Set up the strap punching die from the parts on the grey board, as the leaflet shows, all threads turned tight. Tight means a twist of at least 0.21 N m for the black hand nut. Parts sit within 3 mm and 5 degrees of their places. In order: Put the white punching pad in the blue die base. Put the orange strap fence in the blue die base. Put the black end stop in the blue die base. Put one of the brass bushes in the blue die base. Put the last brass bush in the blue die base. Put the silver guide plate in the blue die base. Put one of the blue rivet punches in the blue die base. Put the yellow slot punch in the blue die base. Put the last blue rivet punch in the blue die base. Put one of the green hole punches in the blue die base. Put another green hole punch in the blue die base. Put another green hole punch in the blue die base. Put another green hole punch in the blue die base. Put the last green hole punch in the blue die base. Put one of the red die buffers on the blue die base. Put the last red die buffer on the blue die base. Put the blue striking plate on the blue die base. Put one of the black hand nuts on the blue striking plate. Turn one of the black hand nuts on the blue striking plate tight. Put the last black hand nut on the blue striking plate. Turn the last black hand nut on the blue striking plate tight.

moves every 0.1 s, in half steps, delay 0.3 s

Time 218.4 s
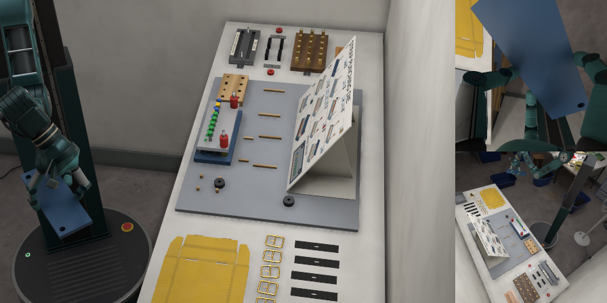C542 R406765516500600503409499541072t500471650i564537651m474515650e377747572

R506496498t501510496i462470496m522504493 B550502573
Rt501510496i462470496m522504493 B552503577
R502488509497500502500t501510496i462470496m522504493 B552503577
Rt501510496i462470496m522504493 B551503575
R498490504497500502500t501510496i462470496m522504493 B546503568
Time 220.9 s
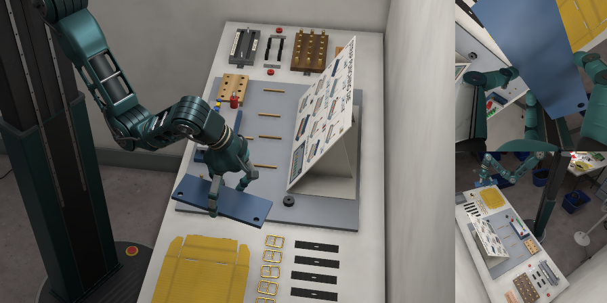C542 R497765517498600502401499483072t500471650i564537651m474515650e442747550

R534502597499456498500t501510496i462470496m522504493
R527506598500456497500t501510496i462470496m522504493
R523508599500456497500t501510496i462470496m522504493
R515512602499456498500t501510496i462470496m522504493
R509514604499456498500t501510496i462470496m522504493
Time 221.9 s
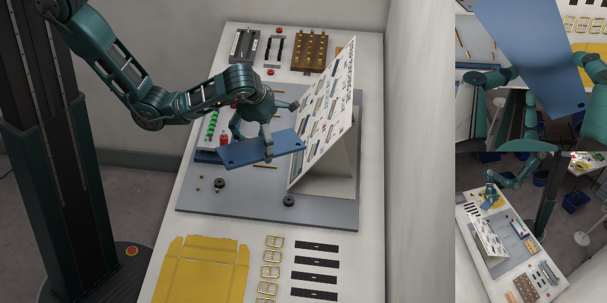C542 R514774569498600503444501417072t500471650i564537651m474515650e450750571

R479524597499460496500t501510496i462470496m522504493
R479524597499458496500t501510496i462470496m522504493
R477522595499458496500t501510496i462470496m522504493
R477524595500458497500t501510496i462470496m522504493
R479524594500458497500t501510496i462470496m522504493
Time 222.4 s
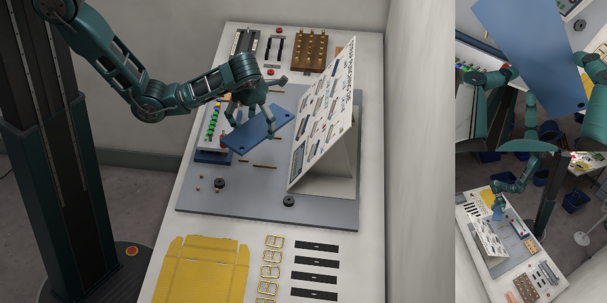C542 R510782596499600503482502402072t500471650i564537651m474515650e448753583

R479524594499458496500t501510496i462470496m522504493
R482520585499464496500t501510496i462470496m522504493
R486512564502474496500t501510496i462470496m522504493
R491502537502484496500t501510496i462470496m522504493
R495494514t501510496i462470496m522504493
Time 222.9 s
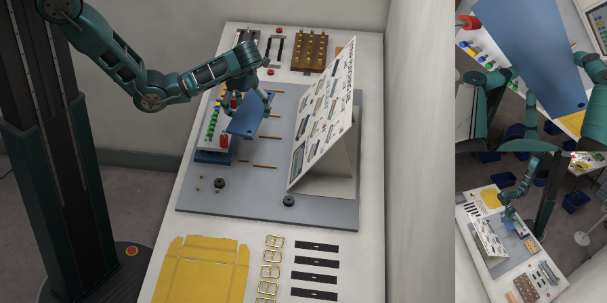C542 R505792622499600502522502403072t500471650i564537651m474515650e447754594

R497490500t501510496i462470496m522504493
R498490497500500497500t501510496i462470496m522504493
Rt501510496i462470496m522504493
R487492500t501510496i462470496m522504493
R465494504501500494500t501510496i462470496m522504493
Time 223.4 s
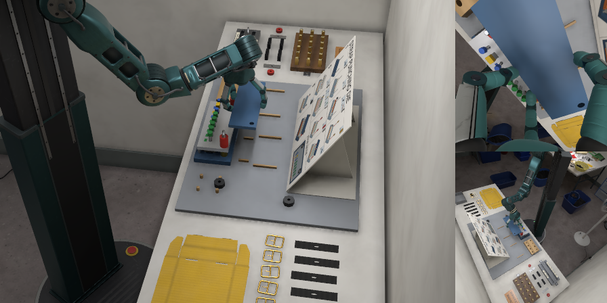C542 R503795632500600503536503407072t500471650i564537651m474515650e447753598

R439500506t501510496i462470496m522504493
R420502508502500496500t501510496i462470496m522504493
R422500507502500496500t501510496i462470496m522504493
R439496506t501510496i462470496m522504493
R465494504t501510496i462470496m522504493
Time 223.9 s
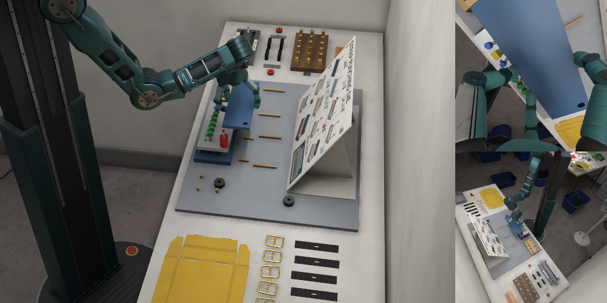C542 R496796633501600503536503407072t500471650i564537651m474515650e441756597

R487494503500500497500t501510496i462470496m522504493
Rt501510496i462470496m522504493
R499492498500500497500t501510496i462470496m522504493
Rt501510496i462470496m522504493
Rt501510496i462470496m522504493
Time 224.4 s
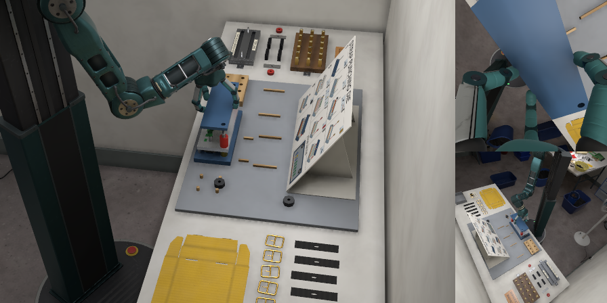C542 R483797635502600504536503407072t500471650i564537651m474515650e429761596

Rt501510496i462470496m522504493
Rt501510496i462470496m522504493
R500494497t501510496i462470496m522504493
Rt501510496i462470496m522504493
Rt501510496i462470496m522504493
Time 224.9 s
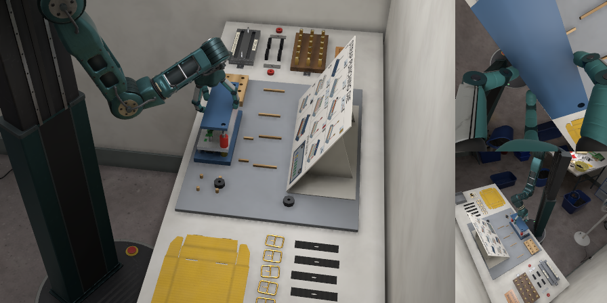C542 R483797635502600504536503407072t500471650i564537651m474515650e429761595

Rt501510496i462470496m522504493
Rt501510496i462470496m522504493
Rt501510496i462470496m522504493
R498500501t501510496i462470496m522504493
R498508504499500498500t501510496i462470496m522504493
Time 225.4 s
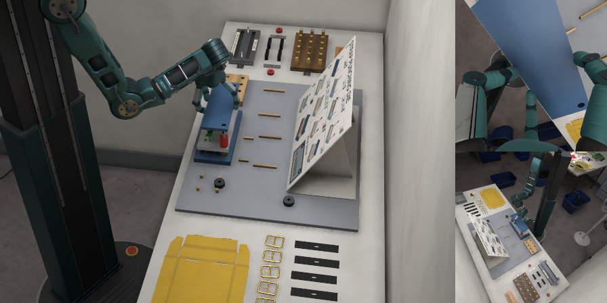C542 R483798634502600504536503407072t500471650i564537651m474515650e429761595

R497512502t501510496i462470496m522504493
R500510500t501510496i462470496m522504493
R499512498t501510496i462470496m522504493
R499512498t501510496i462470496m522504493
R499510498t501510496i462470496m522504493
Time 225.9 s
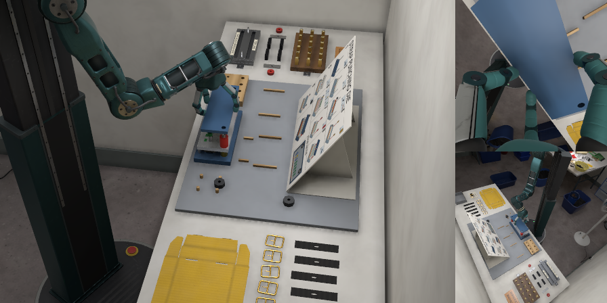C542 R483801635501600504536503407072t500471650i564537651m474515650e429762595

R499508498t501510496i462470496m522504493
R499504498t501510496i462470496m522504493
Rt501510496i462470496m522504493
Rt501510496i462470496m522504493
Rt501510496i462470496m522504493
